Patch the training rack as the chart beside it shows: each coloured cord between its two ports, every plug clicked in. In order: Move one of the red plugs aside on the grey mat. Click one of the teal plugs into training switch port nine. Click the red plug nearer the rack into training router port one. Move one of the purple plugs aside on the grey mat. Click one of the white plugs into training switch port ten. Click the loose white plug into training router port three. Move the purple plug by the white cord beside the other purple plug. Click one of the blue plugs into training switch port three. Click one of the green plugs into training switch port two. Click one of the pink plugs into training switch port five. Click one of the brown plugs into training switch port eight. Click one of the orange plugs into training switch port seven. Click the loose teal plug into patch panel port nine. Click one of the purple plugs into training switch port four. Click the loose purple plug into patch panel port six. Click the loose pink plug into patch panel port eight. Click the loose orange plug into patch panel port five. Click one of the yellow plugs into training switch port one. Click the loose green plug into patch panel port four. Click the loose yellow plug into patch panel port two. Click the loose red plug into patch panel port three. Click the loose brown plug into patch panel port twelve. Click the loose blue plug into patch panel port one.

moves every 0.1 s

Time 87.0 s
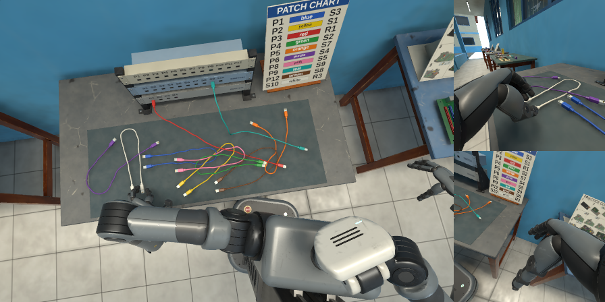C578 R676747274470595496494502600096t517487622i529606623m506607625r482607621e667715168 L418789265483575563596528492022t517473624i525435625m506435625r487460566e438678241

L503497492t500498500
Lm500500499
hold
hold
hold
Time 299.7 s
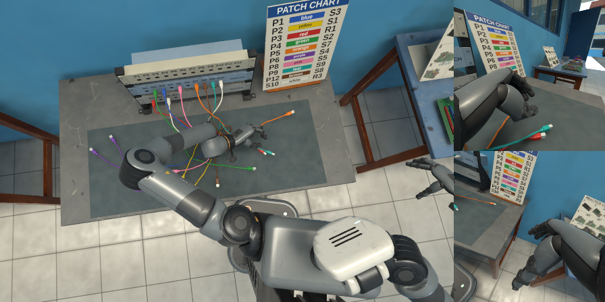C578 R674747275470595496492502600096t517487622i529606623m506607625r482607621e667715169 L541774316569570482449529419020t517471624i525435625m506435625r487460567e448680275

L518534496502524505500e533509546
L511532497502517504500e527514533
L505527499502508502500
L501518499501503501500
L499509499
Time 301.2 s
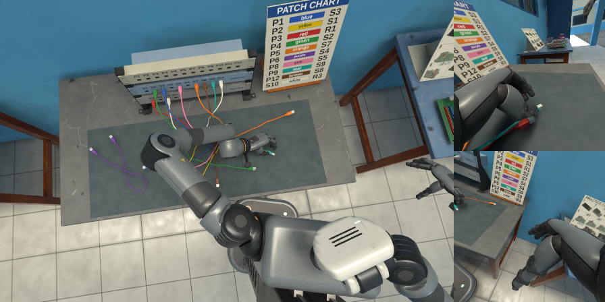C578 R675747275470595496492502600096t517487622i529606623m506607625r482607621e668715169 L553794310549585480433523429020t517471624i525435625m506435625r487460567e458692288

L507514495502497505500
L503512498
L501509500
L499506500
L497503501
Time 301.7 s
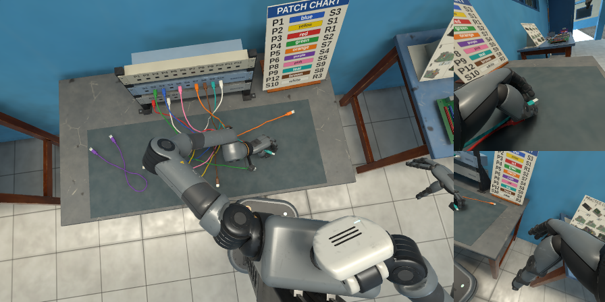C578 R675747276470595496492502600096t517487622i529606623m506607625r482607621e668715169 L554799309547586482433521429019t517471624i525435625m506435625r487460567e457699287

L495501502
L493501503
L492501503t499501500
L495500502t499502500
hold
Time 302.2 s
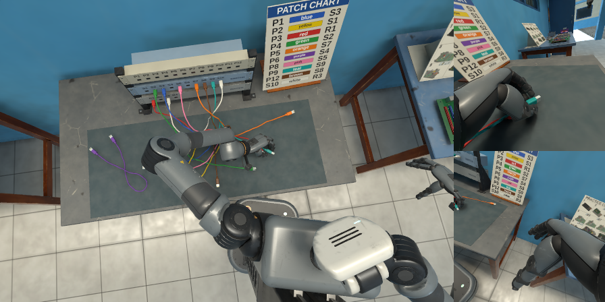C578 R675747275470595496492502600096t517487622i529606623m506607625r482607621e668715169 L551799310547586482434521428019t518470623i525435625m506435625r487460567e457697287

L499500500
Lt498502501
L500500500
hold
Lt499498500i500504500m500503500
Lt500494500i499506500m500505500
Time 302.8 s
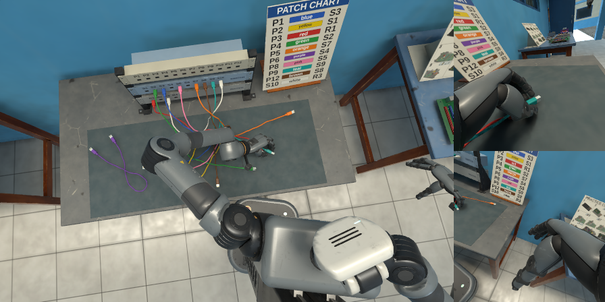C578 R675747275470595496492502600096t517487622i529606623m506607625r482607621e668715169 L551799310547586482434521428018t517470624i525436625m506436625r487460567e457697287

Li499506500m500505500
Lt500494500i500500499m500505500
L501500500t500499499i500499499m500505500
Lm500505500
Lt500494498i500504499m500501499
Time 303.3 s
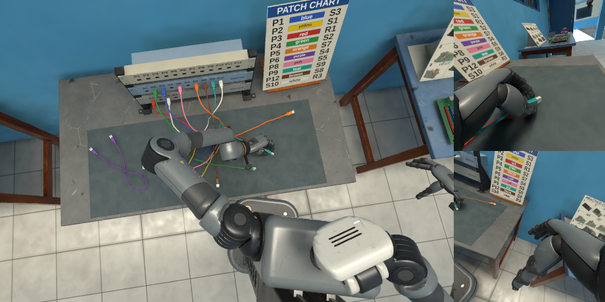C578 R675747275470595496492502600096t517487622i529606623m506607625r482607621e668715169 L551799310547586482434521428011t517467624i525438624m506442625r487460567e457697287

Lt501487497i499506499m500503498r500500497
hold
Lt501488497i500505499m500506497r500500497
Lt501488496i500506498r500500497
Lr500500497
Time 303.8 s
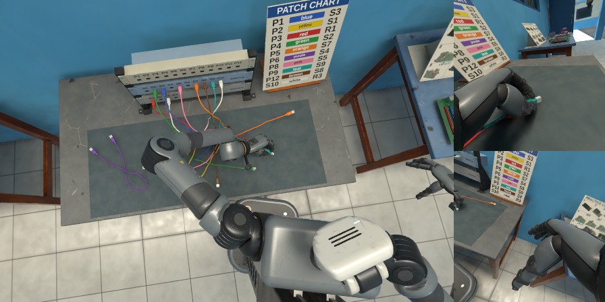C578 R675747275470595496492502600096t517487622i529606623m506607625r482607621e668715169 L551799310548586482434522428007t517464624i525440625m506441625r487460563e457697287

Lr500500497
Lm500507497r500500497
hold
Lr500499498
hold
hold
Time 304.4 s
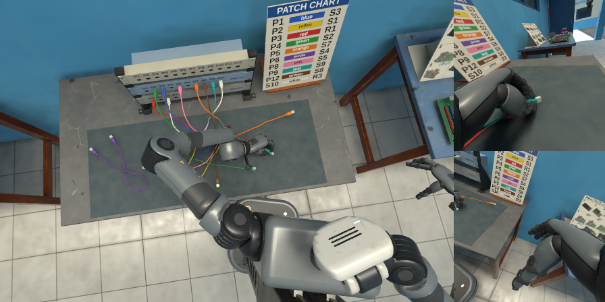C578 R675747275470595496492502600096t517487622i529606623m506607625r482607621e668715169 L551799310548586482433522428006t517464623i525441624m506441625r487459558e457697287

L501490500t500489497r500499498
L501478500499499501500
L500466500496493502500
L499458501492485503500t501488496m500508496r500499500
L497455502488480503500
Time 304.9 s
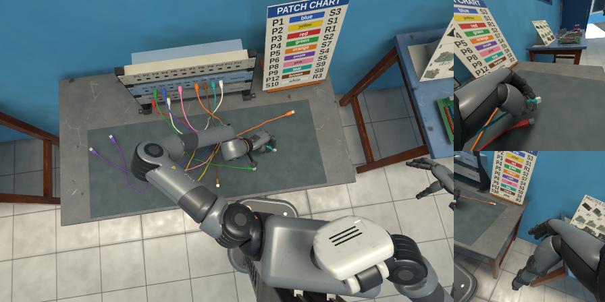C578 R675747276470595496492502600096t517487622i529606623m506607625r482607621e668715169 L551783311547586482445513418006t517464624i525442624m506441625r486457556e452689281

L493457504486478503500t501486495
L488459508486478502500t501485494i500506498m500509495
L484460512485478501500t501484494m500510495
L483460515485478500500
L482462515486478499500t501485495
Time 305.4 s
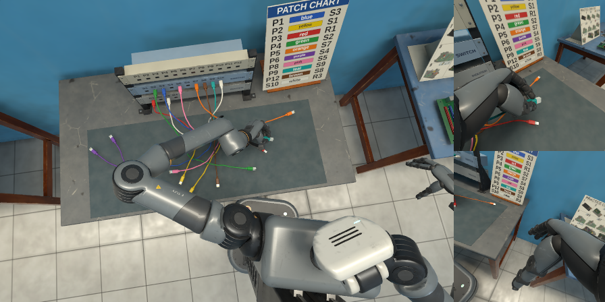C578 R675747276470595496492502600096t517487622i529606623m506607625r482607621e668715169 L544763316552583479480488403005t517463623i525442624m506441625r486457557e444680266

L481463514486478497500
L480463515486478496500
L480464515487478495500
L482466513488480494500
L485472511491484495500
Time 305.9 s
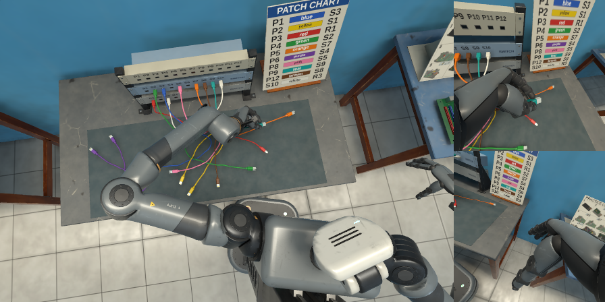C578 R675747275470595496492502600096t517487622i529606623m506607625r482607621e668715169 L533741325567573484520462410005t517463623i525442624m506441625r486457557e442671254

L489480508494488496500
L494489504496493497500t501487496i500505499m500509496
Lt501490497i500504499m500508496
hold
Li500503499
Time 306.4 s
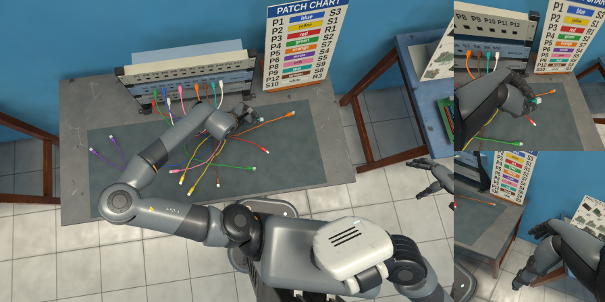C578 R675747275470595496492502600096t517487622i529606623m506607625r482607621e668715169 L531737326570570487527457414006t517464624i524442624m506441625r486457557e442670251

hold
B500500509
B500500525
R499500501 L499500500 B500500544
B500500557
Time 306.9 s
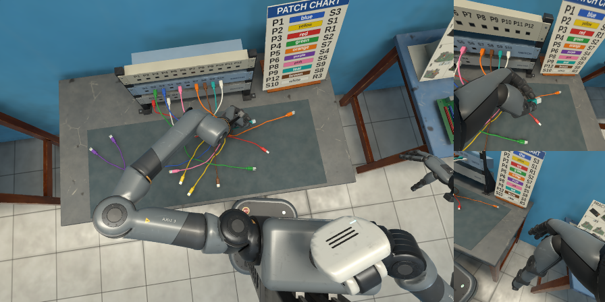C578 R669747285470595493484502599096t517487622i529606623m506607625r482607621e670715176 L522737323571570493534457416006t517464624i525442624m506441625r486457557e439670244

B500500562
L499500499 B500500557
L500500499 B500500547
B500500530
B500500512
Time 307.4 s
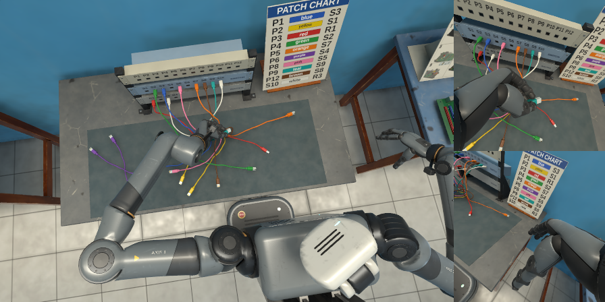C578 R653747302472595488467502594096t517487622i529606623m506607625r482607621e675715197 L502737314571570505548457423006t517464624i525442624m506441625r486457557e435670219

R502500499 L502500501
hold
hold
hold
hold
hold
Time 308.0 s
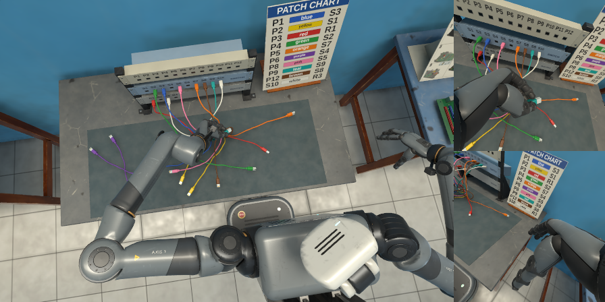C578 R654747302472595488467502595096t517487622i529606623m506607625r482607621e674715197 L503737315571570505548457423006t517464624i525442624m506441625r486457557e435670220

L499498505498496498500
L497495511497491495500
L495492518495486492500
L493490522494482490500
L492488525494480489500i500504499m500509496
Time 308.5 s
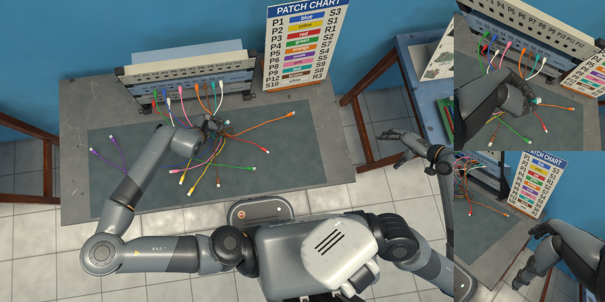C578 R654747302472595488467502595096t517487622i529606623m506607625r482607621e674715197 L501734322576563515556447437006t517464624i525442624m506441625r486457557e435671224

L492488526494479488500t502487496i500505498m500510495
L493489526496479487500t502486495i500506498
L494490526497479487500t502485495m500511495
L494492526498479486500
L494495527499478486500
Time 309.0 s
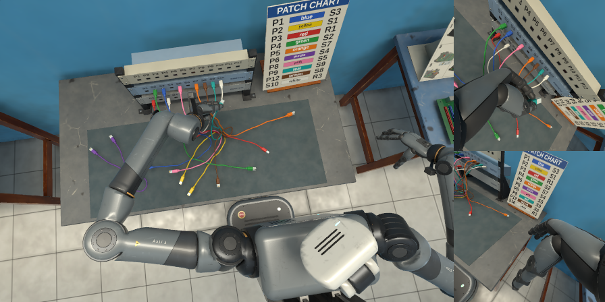C578 R654747302472595488467502595096t517487622i529606623m506607625r482607621e674715197 L498728337578546542561428465005t517463624i524442624m506441625r486457557e435673231

L494498527500478486500
L495500528501479486500
L496504528502479486500t501488496i500505498m500509495
L497507527502480487500t501486495m500510495e504504521
L497508525502486491500t502485495i500506498
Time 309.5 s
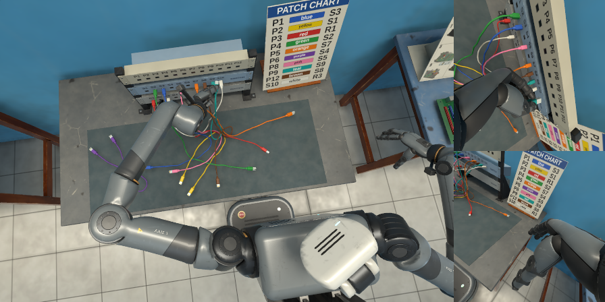C578 R654747302472595488467502594096t517487622i529606623m506607625r482607621e674715197 L495728352567529568551416485005t517463624i524442624m506441625r486457557e436676241

L497507523502492496500
L497507516
L498504508
L499501502500499500500t501488496i500505498
Lt501491497i500503499m500508496
